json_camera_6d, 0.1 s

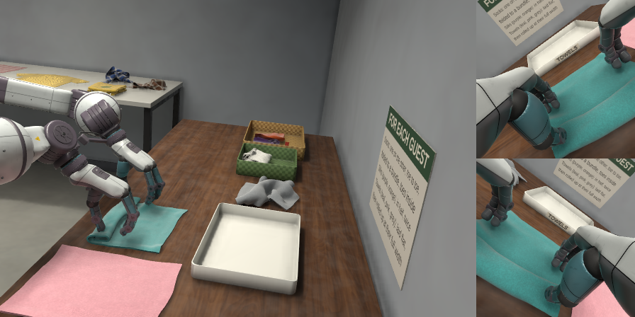R -315 168 1127, -1 94 33, 100 3 -7, 42, tips 21 27 154, 30 89 154, 6 89 155. L -288 111 1296, -1 95 30, -98 -8 20, 42, tips 22 -27 153, 30 -89 155, 6 -89 155. Base. Camera 1402, 9 -94 -33
{"right": {"position": [-0.315, 0.168, 1.127], "rotation": [0.079, -0.331, 0.940, 0.997, 0.034, -0.071], "gripper": 0.042, "thumb": [0.021, 0.027, 0.154], "index": [0.030, 0.089, 0.154], "middle": [0.006, 0.089, 0.155]}, "left": {"position": [-0.288, 0.111, 1.296], "rotation": [-0.214, 0.292, -0.932, -0.977, -0.078, 0.200], "gripper": 0.042, "thumb": [0.022, -0.027, 0.153], "index": [0.030, -0.089, 0.155], "middle": [0.006, -0.089, 0.155]}, "base": [0.000, 0.000, 0.000]}

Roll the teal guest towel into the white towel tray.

{"right": {"position": [-0.312, 0.168, 1.127], "rotation": [0.079, -0.332, 0.940, 0.997, 0.033, -0.072], "gripper": 0.042, "thumb": [0.021, 0.026, 0.154], "index": [0.030, 0.089, 0.155], "middle": [0.006, 0.089, 0.155]}, "left": {"position": [-0.285, 0.112, 1.295], "rotation": [-0.214, 0.292, -0.932, -0.977, -0.078, 0.200], "gripper": 0.042, "thumb": [0.022, -0.026, 0.153], "index": [0.030, -0.089, 0.155], "middle": [0.006, -0.090, 0.155]}, "base": [0.000, 0.000, 0.000]}
